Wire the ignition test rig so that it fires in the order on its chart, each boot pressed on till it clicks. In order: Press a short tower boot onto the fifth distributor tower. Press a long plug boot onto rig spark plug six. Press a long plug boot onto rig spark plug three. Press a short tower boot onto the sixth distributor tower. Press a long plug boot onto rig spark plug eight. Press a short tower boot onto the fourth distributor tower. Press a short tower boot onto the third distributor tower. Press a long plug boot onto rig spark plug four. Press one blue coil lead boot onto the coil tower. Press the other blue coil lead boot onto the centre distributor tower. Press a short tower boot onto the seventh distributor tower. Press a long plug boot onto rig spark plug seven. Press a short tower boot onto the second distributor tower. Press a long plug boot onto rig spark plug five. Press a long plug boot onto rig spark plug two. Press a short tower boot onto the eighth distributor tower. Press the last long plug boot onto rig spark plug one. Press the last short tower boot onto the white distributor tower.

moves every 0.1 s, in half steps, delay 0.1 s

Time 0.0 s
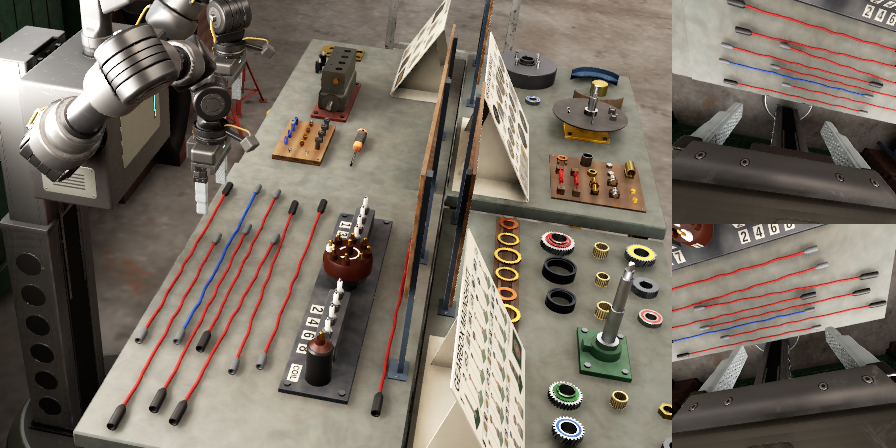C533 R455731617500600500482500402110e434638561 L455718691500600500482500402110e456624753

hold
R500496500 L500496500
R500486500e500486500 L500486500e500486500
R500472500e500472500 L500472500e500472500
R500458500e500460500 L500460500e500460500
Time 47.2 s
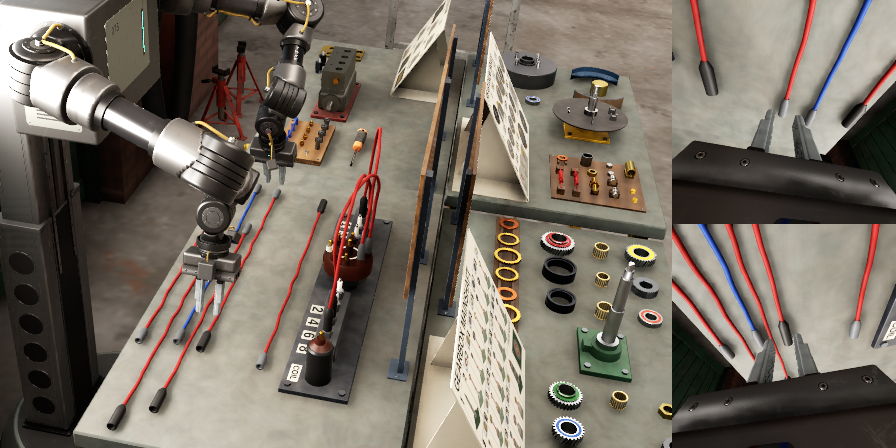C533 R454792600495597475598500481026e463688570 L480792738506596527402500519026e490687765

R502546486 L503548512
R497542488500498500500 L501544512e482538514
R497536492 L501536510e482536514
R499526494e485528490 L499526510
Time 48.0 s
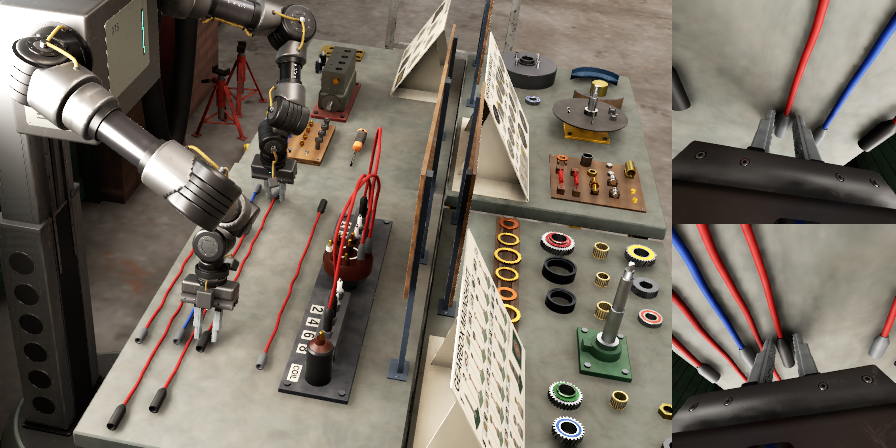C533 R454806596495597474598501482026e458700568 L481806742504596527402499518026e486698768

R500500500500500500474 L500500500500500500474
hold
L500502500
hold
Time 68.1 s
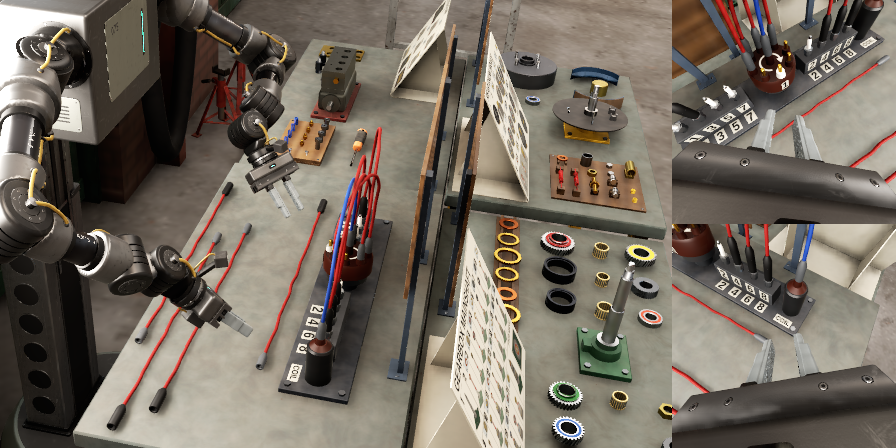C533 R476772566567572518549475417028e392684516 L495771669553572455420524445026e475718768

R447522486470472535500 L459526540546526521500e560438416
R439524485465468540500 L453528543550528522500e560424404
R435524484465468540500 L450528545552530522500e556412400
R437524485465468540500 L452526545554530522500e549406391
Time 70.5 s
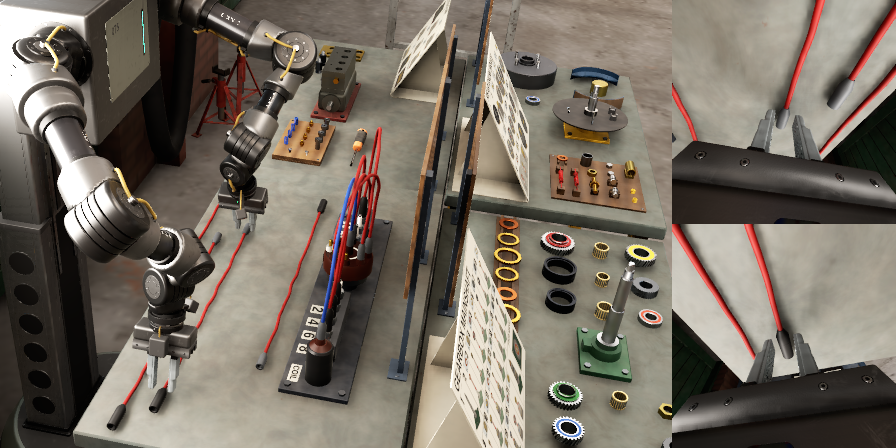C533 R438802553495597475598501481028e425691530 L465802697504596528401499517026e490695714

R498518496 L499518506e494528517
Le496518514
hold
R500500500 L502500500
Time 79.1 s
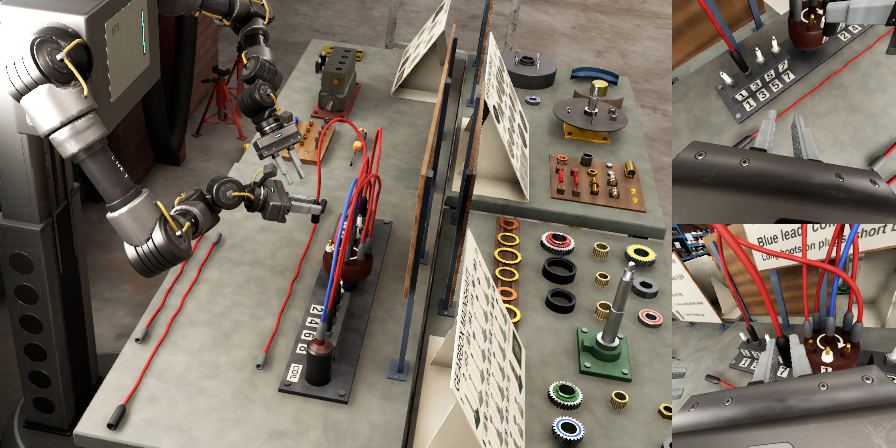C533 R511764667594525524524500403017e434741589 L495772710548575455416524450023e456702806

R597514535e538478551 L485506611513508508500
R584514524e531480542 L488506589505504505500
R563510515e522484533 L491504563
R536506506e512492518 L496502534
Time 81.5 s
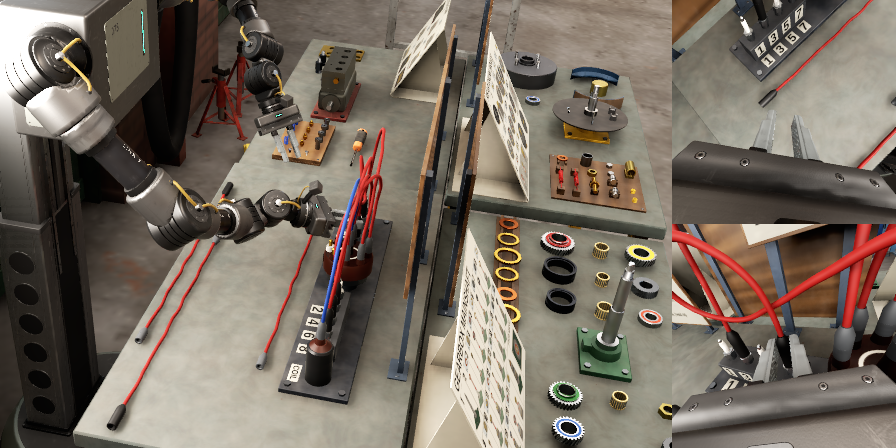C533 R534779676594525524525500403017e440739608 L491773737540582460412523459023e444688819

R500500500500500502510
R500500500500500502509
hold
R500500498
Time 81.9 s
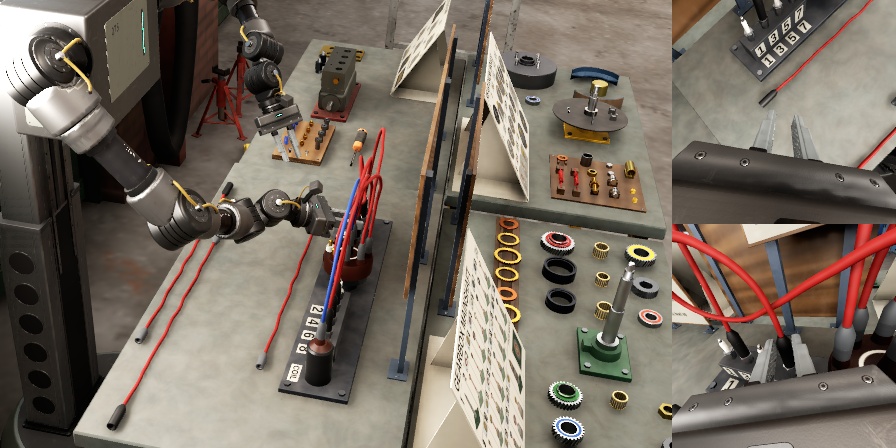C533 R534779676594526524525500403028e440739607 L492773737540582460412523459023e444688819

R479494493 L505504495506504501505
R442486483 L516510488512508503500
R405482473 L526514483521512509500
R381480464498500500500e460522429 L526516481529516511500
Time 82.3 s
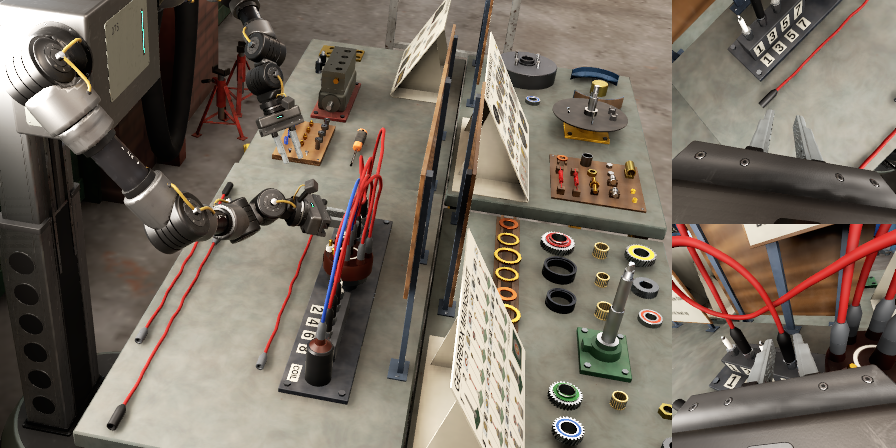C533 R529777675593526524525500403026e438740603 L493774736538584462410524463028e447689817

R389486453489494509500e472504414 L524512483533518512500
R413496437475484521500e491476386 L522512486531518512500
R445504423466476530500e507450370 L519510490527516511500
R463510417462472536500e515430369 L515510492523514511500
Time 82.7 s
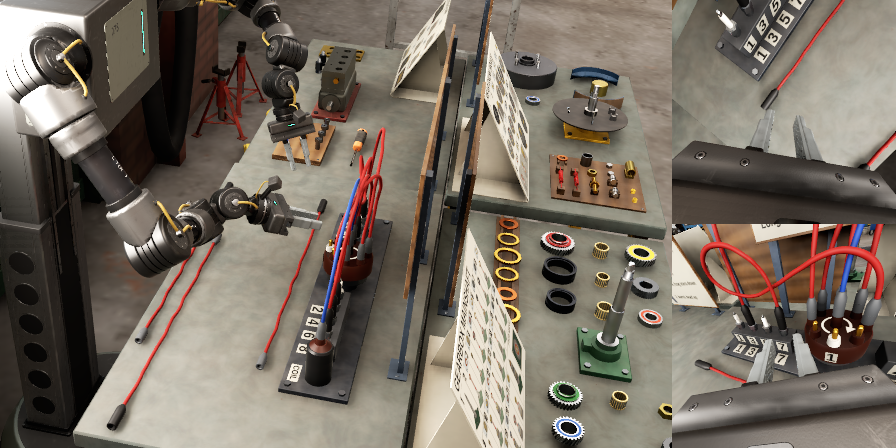C533 R508775666590535526530495405026e432741586 L498777733528593476405523478028e462691806

R476510417462474536500e522418384 L513508491521512509500
R479510421464476532500e531412409 L511506493517510506500
R479510423464476530500e542404430 L511506495517510506500
R479512423464476532500e555398456 L511508495517510508500
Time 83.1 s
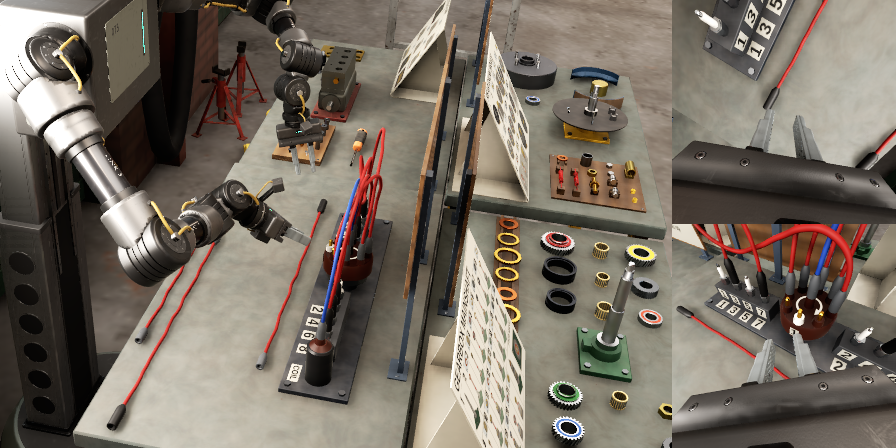C533 R502777650574561529549480415026e436726563 L501779731521597487402519490028e472691796

R479512417462474536500e557400474 L513508493517510508500
R480516409459474538500e552414490 L513508491517510508500
R477516405457474539500e546424499 L513506489519512506500e541488442
R475514402457474541500 L513508489519512506500e544480435
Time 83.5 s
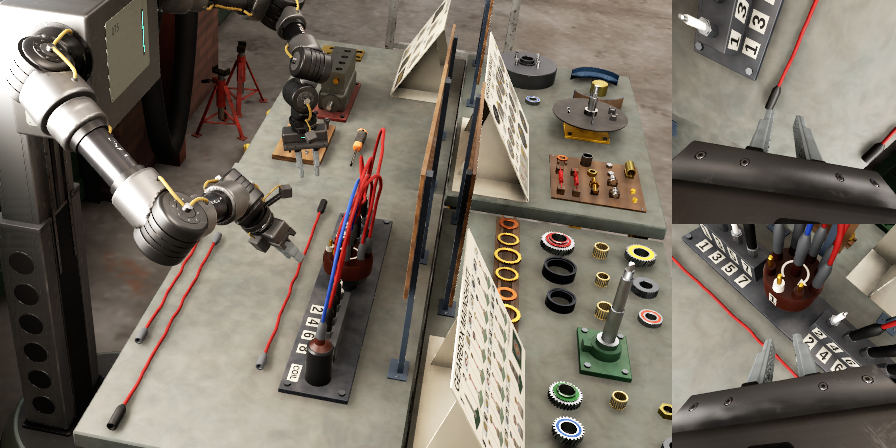C533 R497779635554581522568474431026e446708556 L503781730515599497401515499028e479691787

R477512405457474541500 L513506491519512508500e542474432
R477512405457474539500 L513508493519512508500e541472428
R477512407457474539500 L513508493519512508500e537476428
R476514411457474539500e547442546 L513510493519512506500e532482429
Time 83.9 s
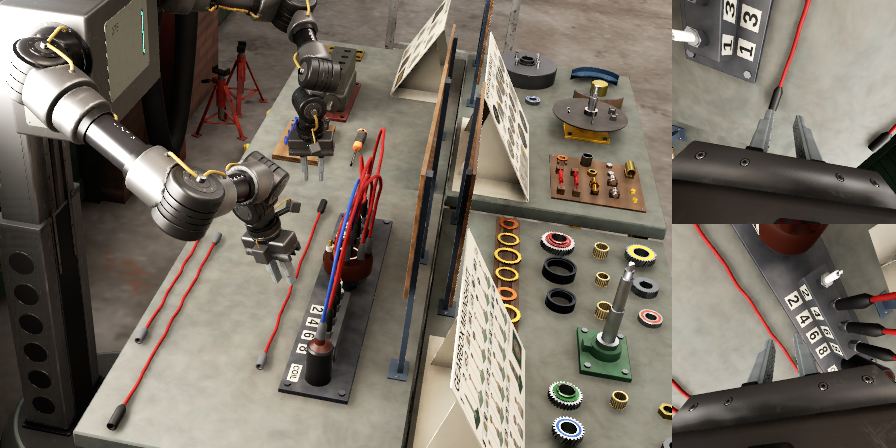C533 R493782616528596505585477453026e453696558 L506782728510599509401509509028e487686774

R477514419457472539500e559432565 L513512491519510506500e527486425
R483518425457474537500e555444577 L513520491517510506500e523488426
R484526432460476536500e545474582 L513528493513508506500e516500435
R487528440471482525500e529490562 L513530493508506503500
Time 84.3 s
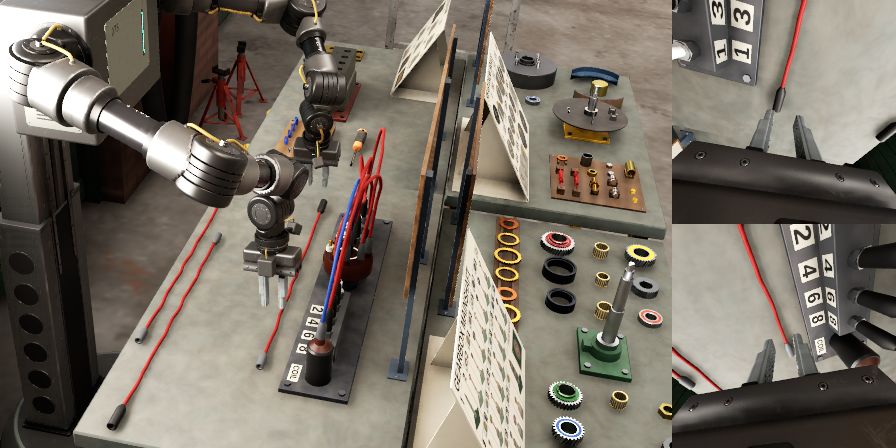C533 R488786599504598480596491475026e462686568 L508785726506597522402502517028e493683759

R488528446484490514500e509500523 L513530493504502502500
R491518461 L507520493
R494510481 L503508494
R498502496498500500500
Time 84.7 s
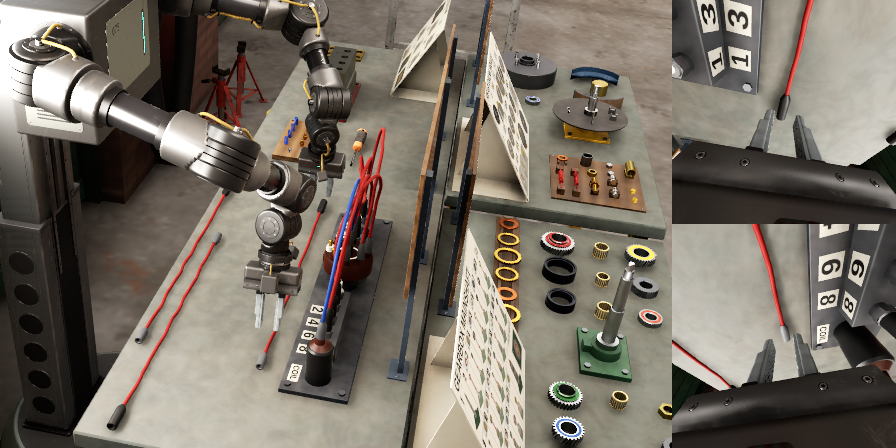C533 R486791589495594467599500484026e465685574 L511791725505597525402500520028e494686753

hold
R500498502
hold
R500500498 L500500500
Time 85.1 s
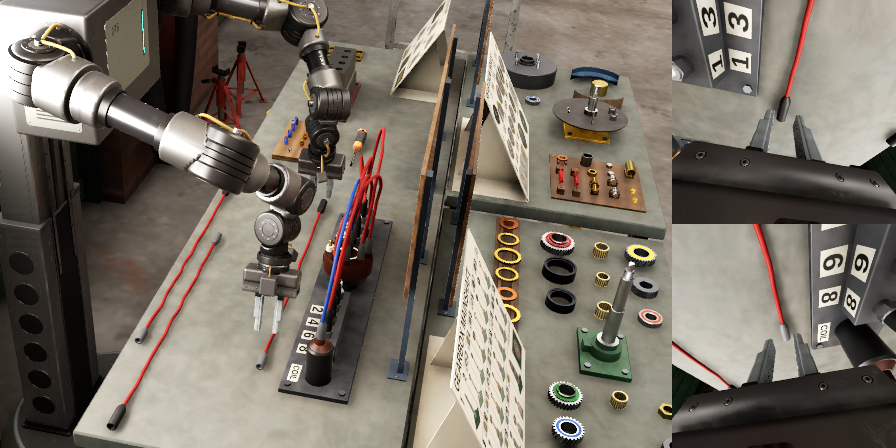C533 R485791589495594466599500484026e465685575 L511791725505597525402500520028e494686752

R499514492500504500500 L500514504
R497534488500508500500 L499536510500498500500
R496546483500508500500 L498550514500496500500
R498548484500506500500 L500550514500496498500
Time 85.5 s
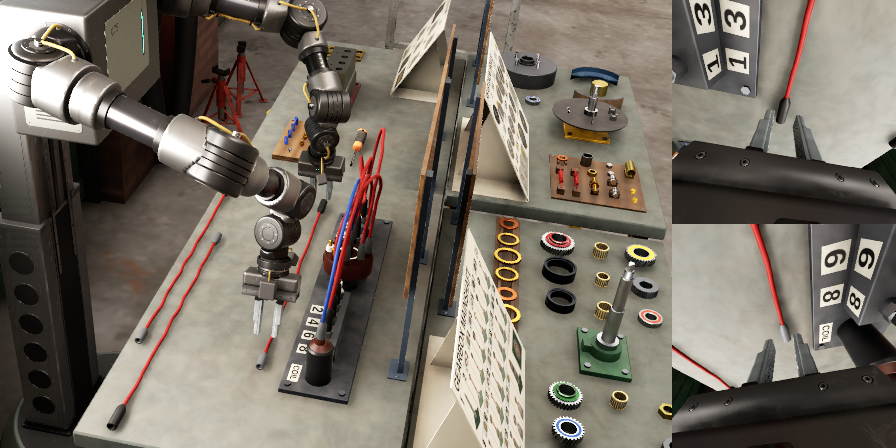C533 R485794587494594466598500481026e465688575 L511794726505597525402500519028e493688752

R498542484 L501544512
R495538487 L501538510
R497528490500500498500 L501528508500500500500
R497520492 L501520506
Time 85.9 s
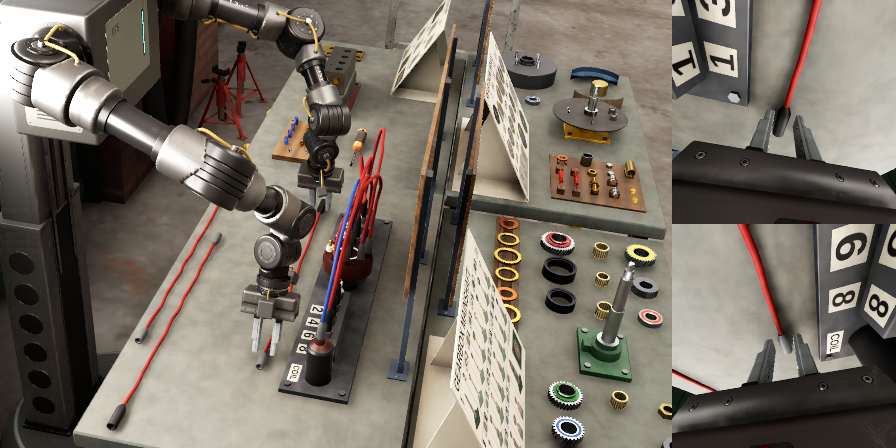C533 R485803584492594466598500479026e463694575 L511803728505597526402500518028e491695752

R500510496 L502512504
hold
R500502500
R498500500500500500474 L500500500500500500472
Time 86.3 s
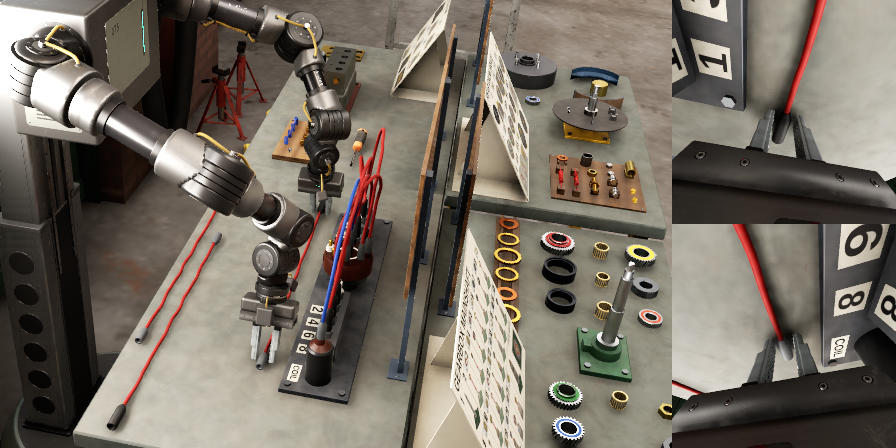C533 R485806583493594466598499479026e462696575 L511807729505597526402500518028e491697751

R498500500
hold
hold
hold
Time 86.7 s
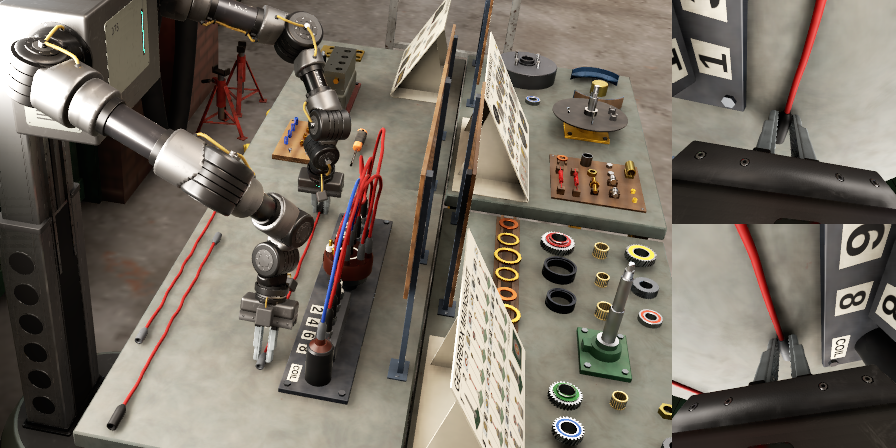C533 R484806583493594466598499479015e462696575 L511806729505597526402500518017e491697751

hold
R502464504506504497500 L498464500495496495500
R501430510511508489500 L498430498487490492500e505444557
R502420520521516478500 L498422498474480485500
R499434528530522471500 L494436501464472480500
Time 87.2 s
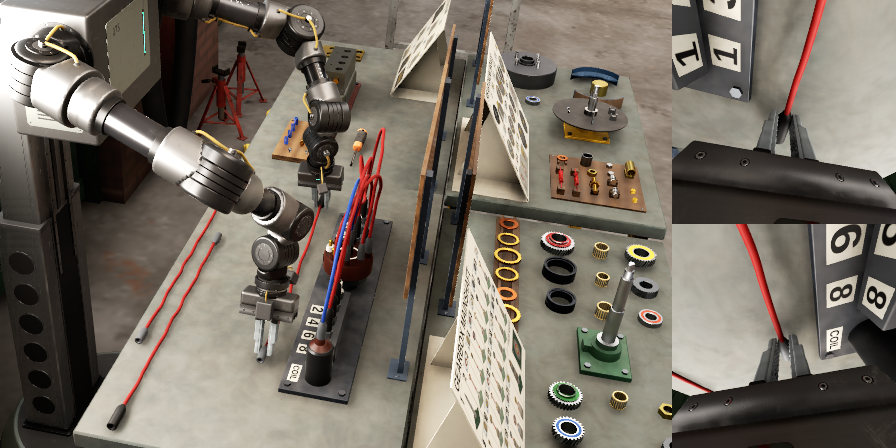C533 R485800584495595470597497476015e462691570 L511800729507597522401504515017e491692757

R500446532536524468500 L493448505456470477500
R502450534536524468500 L495454505454470477500
R502452534536526466500 L497456506454468477500
R502452534536526466500 L498456504455468475500
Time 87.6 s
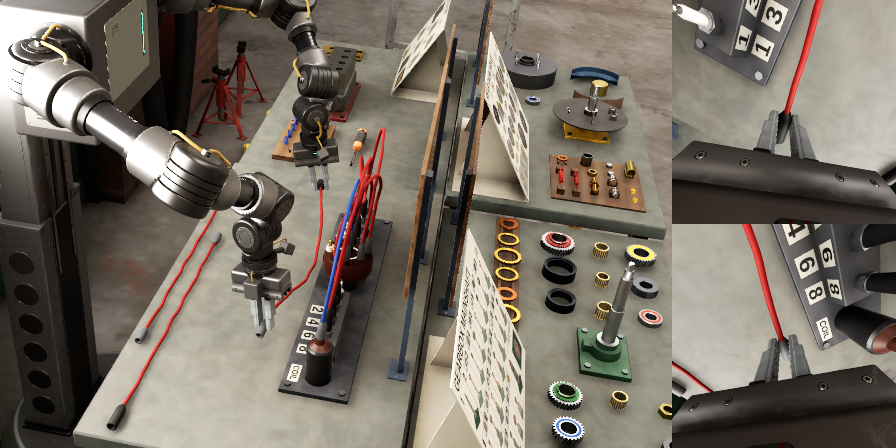C533 R485788590513599490590484459015e453684552 L510789730520598498402519492017e484685781

R500454534536526466500 L496456504455468475500
R500452536536524466500 L494456503457468475500
R502452536536524466500 L496454504457468475500
R504454537536524466500 L498456502455470475500
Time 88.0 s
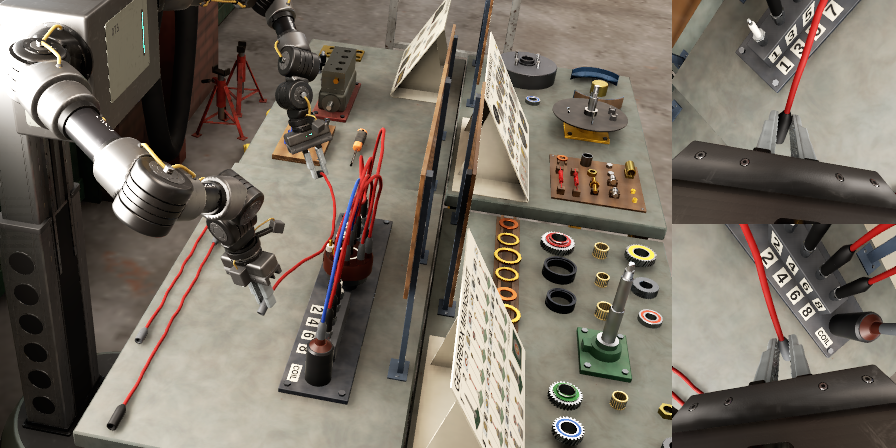C533 R485778597536593510576477439015e440685538 L510780730539589476412528463017e469686801

R507458543536526466500 L501460494455470475500
R514462556536526466500e446552480 L506464483455468473500
R525470575536524464500e467572506 L513470457457468473500
R535478593534524464500 L520478436457468473500
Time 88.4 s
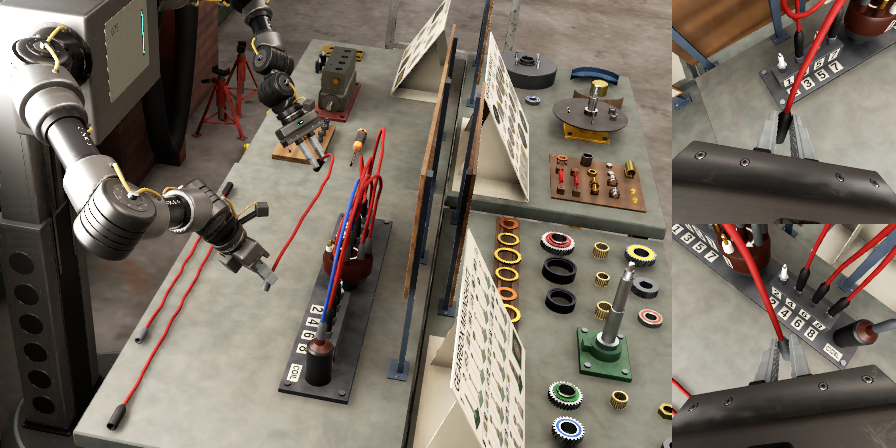C533 R486769606559578523558479421015e427692531 L510771729559571462428527436017e455691812

R544484606536524464500 L524486418457468475500e513604443
R548488610536524466500 L524490414457468475500e513622421
R549488614534526466500 L525490408457470475500e510632398
R549488616530526467500 L523490406461470475500e502632383
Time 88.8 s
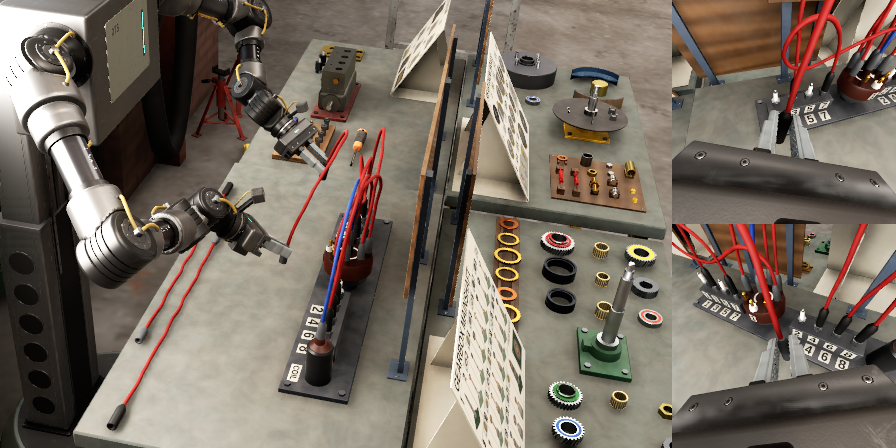C533 R495765626578556528540489409015e426714541 L514767714578548460448515416017e456709802

R553492615523520475500 L529492407470476480500e508606382
R563494612516514482500 L539494408480482486500e517574389
R580502592509506489500 L564502419
R589508563 L578510437
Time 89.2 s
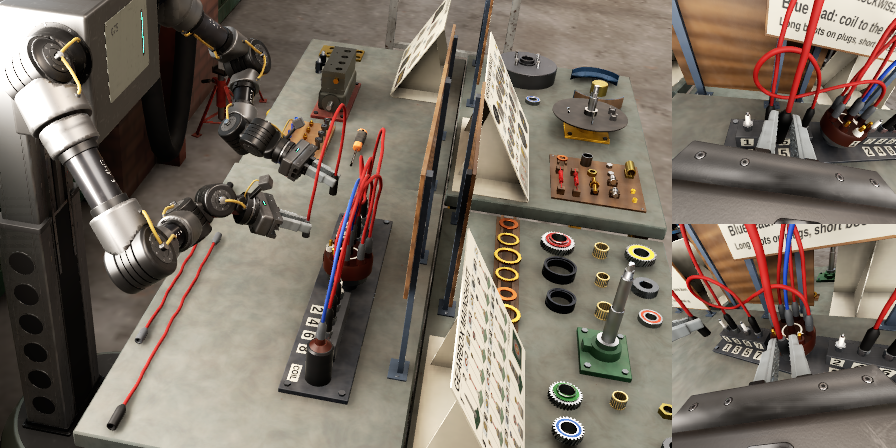C533 R505763648590537524526500403015e430735568 L520765697590528465464501407017e458729781

R580512538 L575512460500500500500
R561510525 L558510472
R531506514 L530506487
hold
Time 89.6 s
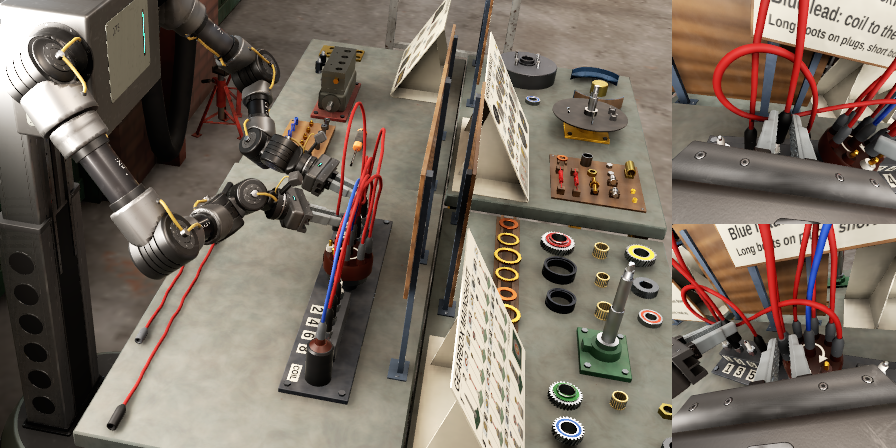C533 R521765657591534523524501403015e437735579 L535767687591526467466500406017e464730771

R500500502
hold
hold
hold
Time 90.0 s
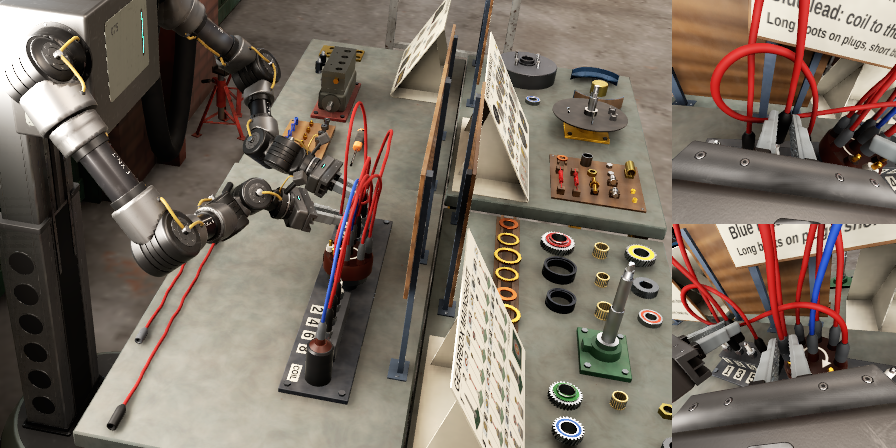C533 R522765658591534524525501403015e438734580 L536767687590526466465500406017e464729770

L500500498
hold
hold
hold
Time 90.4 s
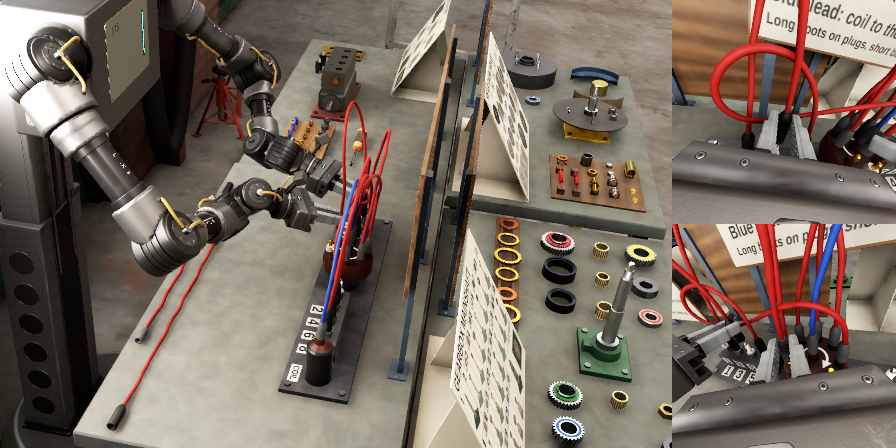C533 R523765658591534524525501403015e438734580 L536767686590526466465500406017e465730770

hold
hold
R500508500 L502508498
R500516500e502500504 L502518496e503502492
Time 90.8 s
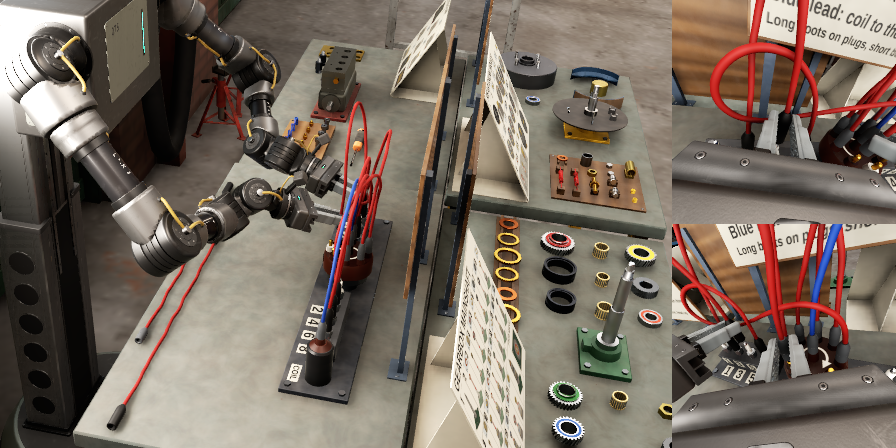C533 R523765658591534524525501403015e438734580 L536767686590526466465500406017e465730770

R500522500 L502528498
R502522500 L502532500
R500526500 L500538500
R500526500 L500538500
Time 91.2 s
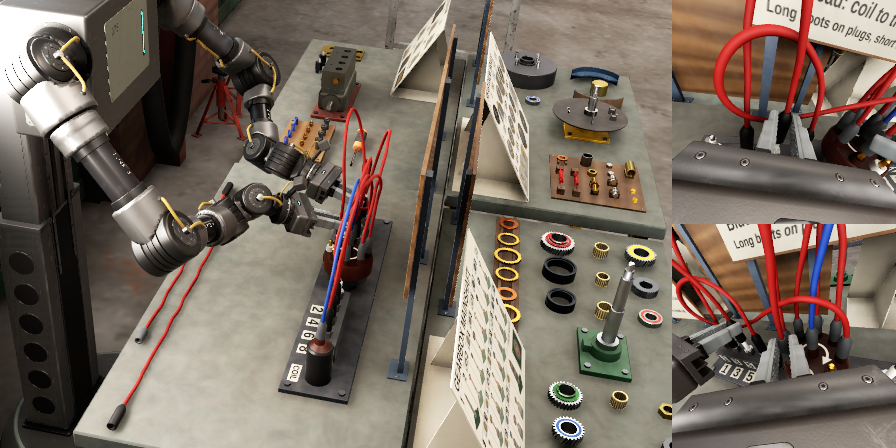C533 R523769658591534524525501403015e438735581 L536772686590526466465500406017e464731768

R502530500 L500538498
R502530500 L502538498
R502530500 L502530498
R502524500 L502524498
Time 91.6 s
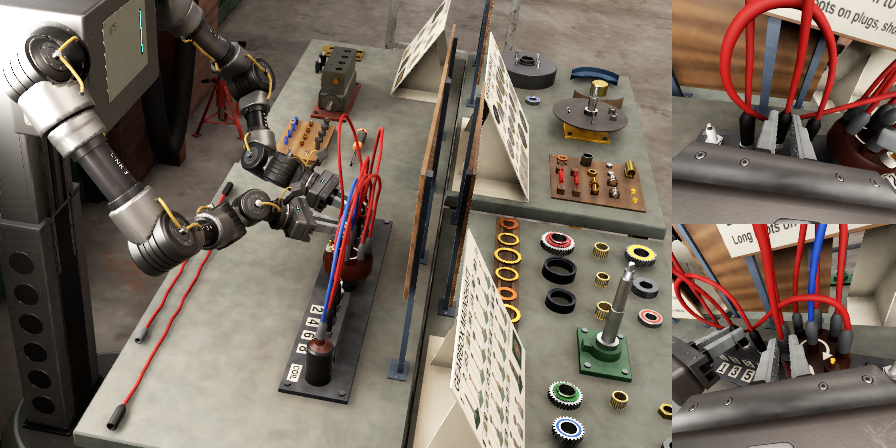C533 R522772658592532524525501403015e437737582 L536777686591524467466500406017e462734765

R502512500497500506500 L502514498
R502506500 L502504498
R502504500
hold
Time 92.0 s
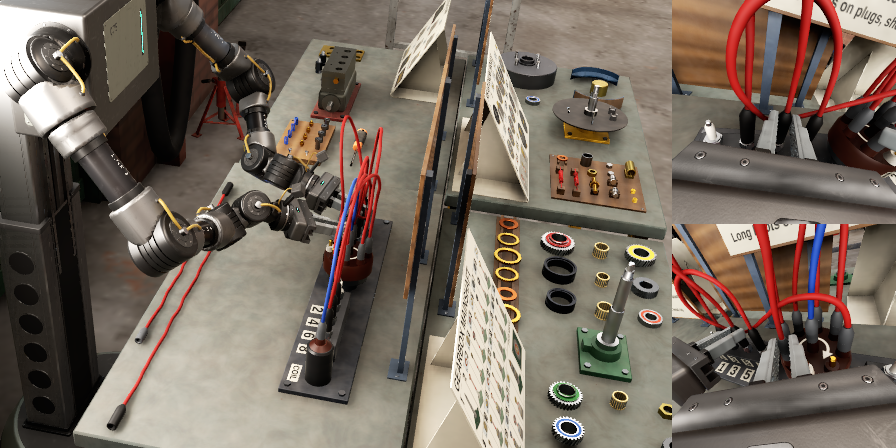C533 R522772658591533524525500403015e436737582 L536778686591525467465500406017e462734766

hold
R502502500 L500502498
R500500500500500500510 L500500500500500500510
R500500500500500500504 L500500500500500500504
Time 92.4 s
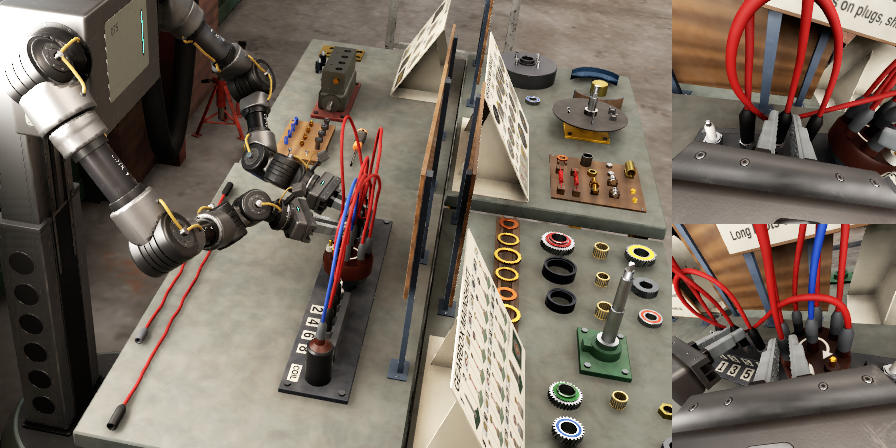C533 R523772658591534523525500403015e437737582 L536778686591526467465500406017e462734766

hold
hold
hold
hold
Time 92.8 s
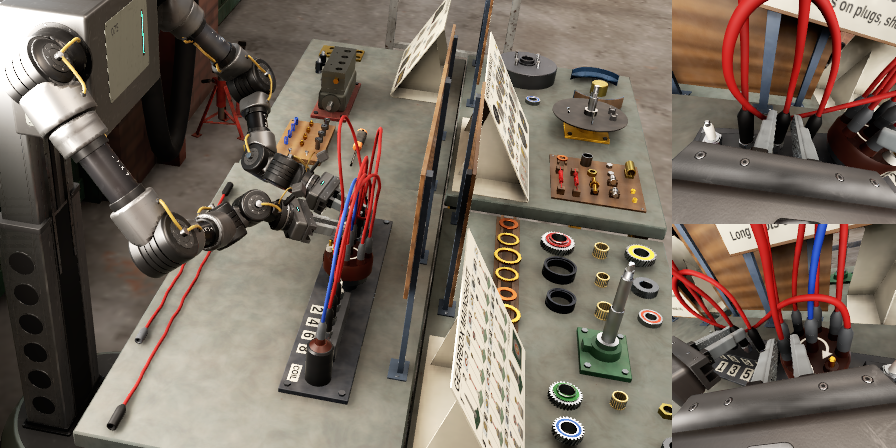C533 R522772658591534523525500403019e436737582 L536778686591526466465500406021e462734766

R502500500500500500481 L502502500500500500479
hold
hold
hold
hold
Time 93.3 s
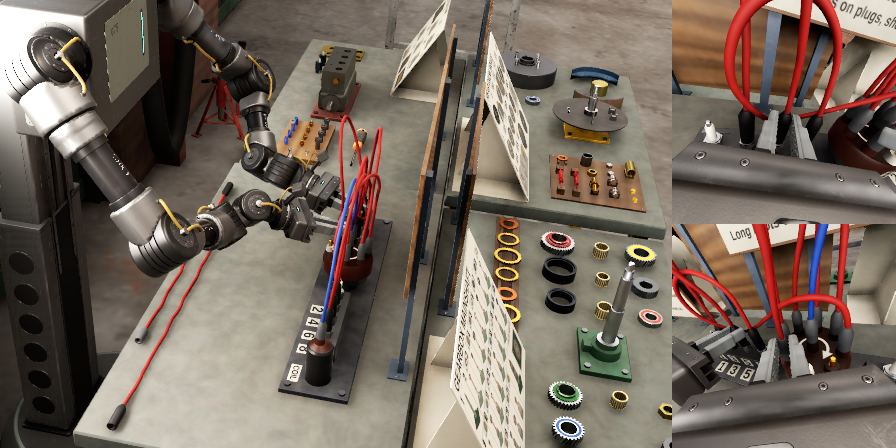C533 R522772658591534523525500403015e437737582 L536778686591525466465500406017e462734766

R500504500 L500504500
R500506500 L500508500
R500514500 L500514500e503500494
R500520500 L500522500500500502500
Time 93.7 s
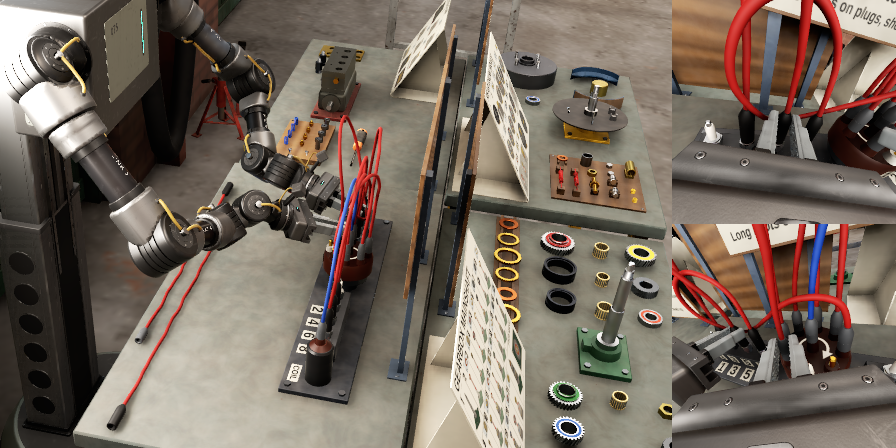C533 R522772658591533523525501403015e436737582 L536778686591525466465500406017e462734766

R502522500
R502520500
R502514500e506496497 L502512498
R502506500 L502506498
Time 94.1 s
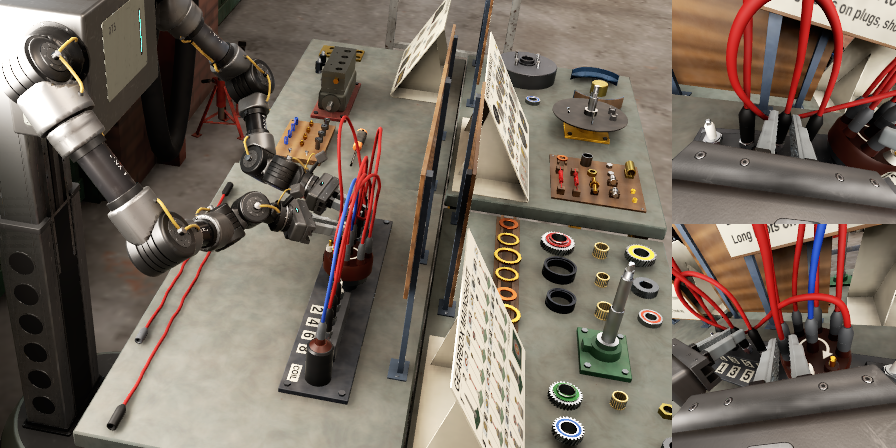C533 R522772658592531523524501403015e436737583 L536779686591523466466500406017e462734765

R502504500 L500504498
hold
hold
L500500500500500500500
hold
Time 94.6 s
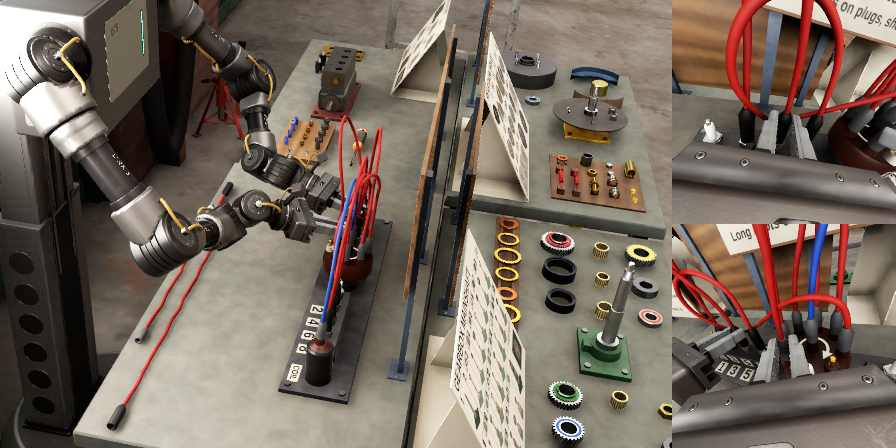C533 R522772658591533523525500403015e437737582 L536779686591525466465500406017e462734765

hold
hold
R500504500500500500510 L500500500500500500510
R500504500500500500508 L500500500500500500509
hold
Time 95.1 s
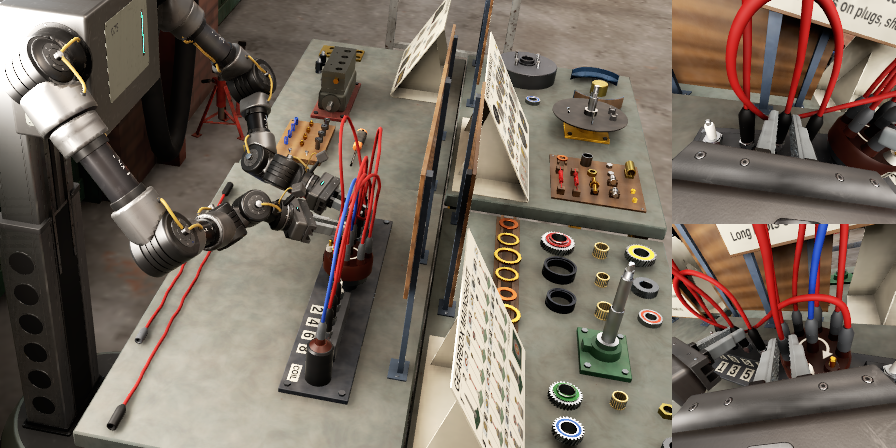C533 R522772658591533524525500403015e437736582 L536779686591525466465500406019e462734765

L502502502
R498500500 L500502504
R473494493 L470496513502500502500
R437486485498500502500 L435488525
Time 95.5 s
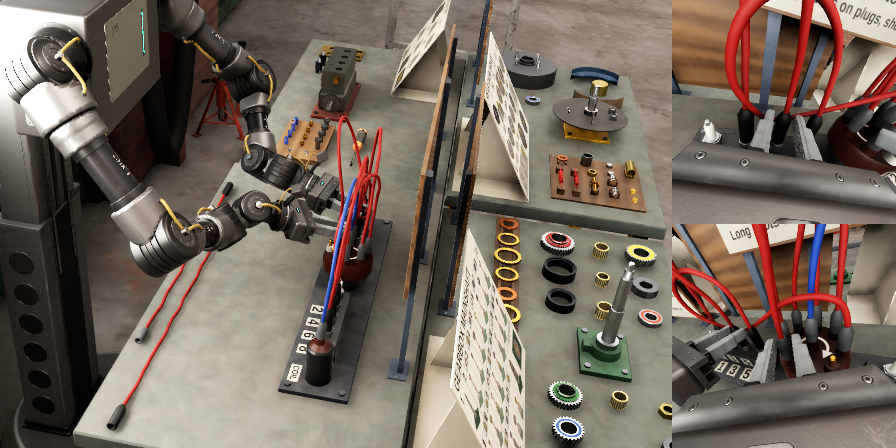C533 R522773658591533524525500403023e437737582 L536778686591525466465500406027e462734765

R420482481489492509500 L407482534511510507500e480486564
R422480479480484520505e496470431 L397480534524520515500e490462581
R430486466471476527500e504448412 L406486527536528520500e505444581
R433498450466472530500e499436401 L418496515542532523500
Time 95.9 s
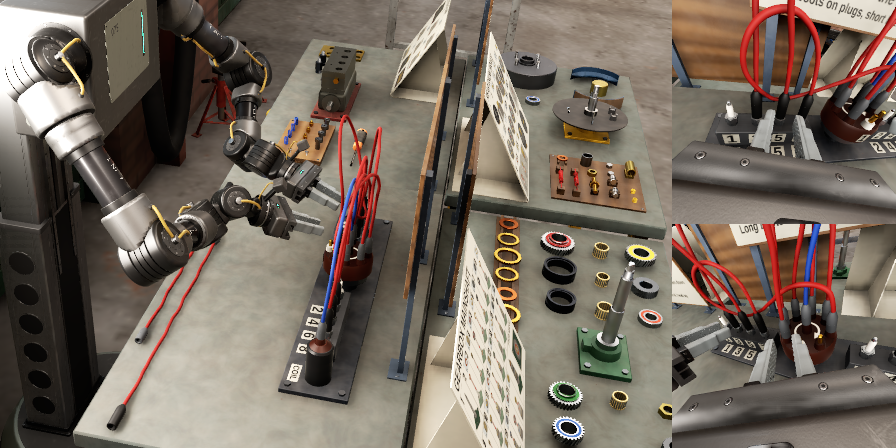C533 R509770655588541526530496405023e433735573 L520776692587533463459506409026e459731777

R428508423466474532500e486430392 L428504500542534523500
R423512400468476531500e480424395 L431508490540532523500
R414516387468476529500e479416401 L431510486540530523500
R415520385470476529500e486414416 L431510484538530523500
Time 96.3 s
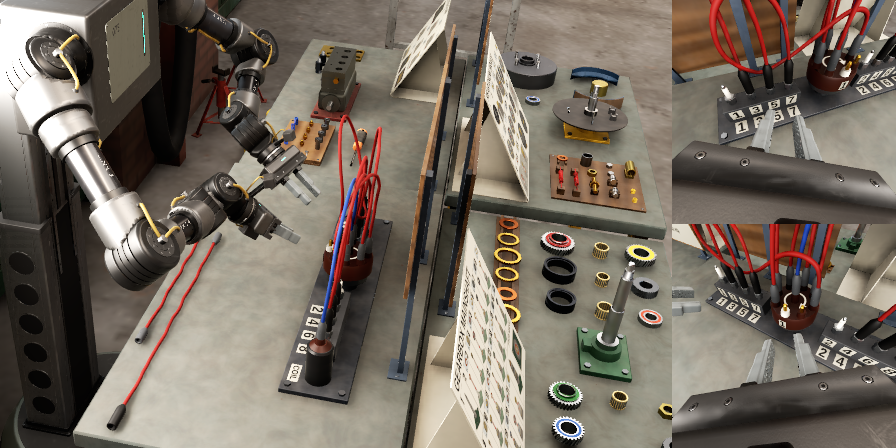C533 R494770641572563528548483414028e431722552 L504776693571556458439521424026e462720787

R422522394472478529500e492420435 L437510487534528520500e563434479
R433520404475480527500e492430451 L445512490530524520500e578428455
R436518412475482523500e491438459 L449510490528522517500e590422422
R432518408475482523500 L447510492530522518500e600416383
